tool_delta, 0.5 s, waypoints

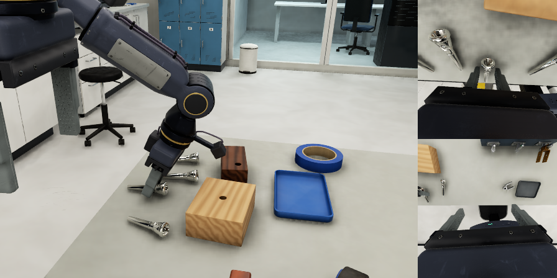R -157 154 327, 0 100 0, -12 0 -99, 110. L -111 409 688, -40 91 9, -24 -1 -97, 34. Camera 427, 1 40 92, 100 -2 0

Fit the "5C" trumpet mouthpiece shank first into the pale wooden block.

R500500500500500500500 L500500500501501500478
